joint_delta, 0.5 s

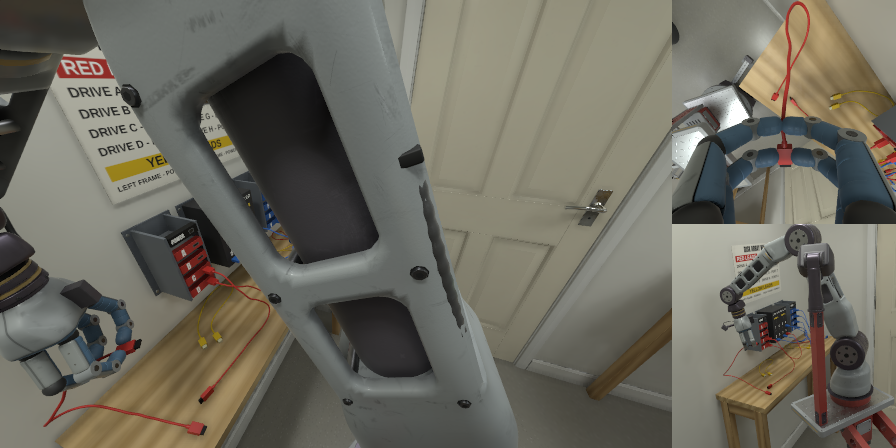R joints -38 16 109 -7 64 58, 646 254 1062, -5 -19 -98, 96 -28 0, 0, tips 19 -8 130, 18 6 131, -18 15 129, -18 -13 130. Torso joints 419. Base. Camera 277 132 1414, 65 -56 -51, -65 -76 0

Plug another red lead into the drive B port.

R496473410435615296500t500517486i500474478m500476482r500525481
